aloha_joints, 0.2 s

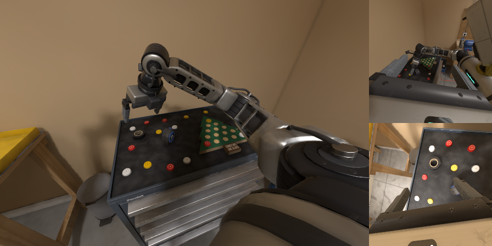R joints 73 49 -50 112 -111 98 52, 497 -208 176, 47 12 -88, 4 -99 -11, 110. L joints 82 38 -21 99 -50 79 -30, 352 99 470, -9 -98 -18, -96 13 -25, 110. Torso joints 471. Base. Head -42 34. Camera 106 -59 403, 61 -55 -56, -67 -74 0
[1.425, 0.669, -0.370, 1.735, -0.872, 1.374, -0.519, 1.00, 1.280, 0.852, -0.871, 1.947, -1.930, 1.703, 0.900, 1.00, 0.471, 0.000, 0.000, 0.000, -0.736, 0.600]

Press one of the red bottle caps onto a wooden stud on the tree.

[1.433, 0.667, -0.372, 1.728, -0.872, 1.377, -0.517, 1.00, 1.336, 0.828, -0.976, 1.931, -1.964, 1.711, 0.909, 1.00, 0.469, 0.000, 0.000, 0.000, -0.736, 0.599]
